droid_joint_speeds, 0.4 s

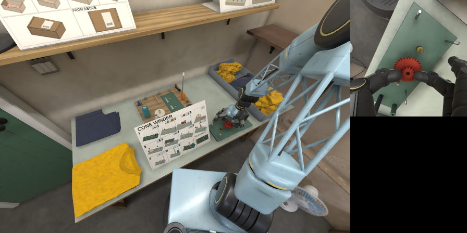R joints 26 27 12 129 -9 25 -66, 540 -118 844, 1 3 -100, 50 86 3, 23, tips 0 -26 158, 30 95 176, 0 21 160, -30 96 176. Torso joints 454. Base. Camera 13 210 1596, 59 5 -81, 9 -100 0

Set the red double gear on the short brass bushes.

[-0.02, 0.07, -0.03, 0.01, -0.03, -0.08, 0.03, 0.94, 0.000, 0.000, 0.000, 0.000, 0.000, 0.000, 0.000, 0.000, 0.000, 0.000, 0.000, 0.000, -0.002, 0.000, 0.000, 0.000]
